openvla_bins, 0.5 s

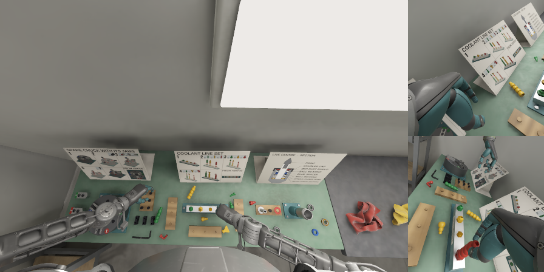R 99 424 757, 0 36 93, -86 -47 18, 6, tips 15 32 124, 16 62 126, 6 43 74, -10 40 66. L -293 314 727, 18 45 87, -47 82 -33, 18, tips 15 -24 124, 15 -70 125, 6 -44 74, -10 -40 66. Base. Head 0 69. Camera 1816, 0 -36 -93

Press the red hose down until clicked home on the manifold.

128 128 128 128 128 128 0 130 152 118 132 105 118 128 128 124 128 128 124 128 128 128 128 128 128 48 128 128 128 128 128 128 128 128 128 128 128 128 128 128 128 128 128
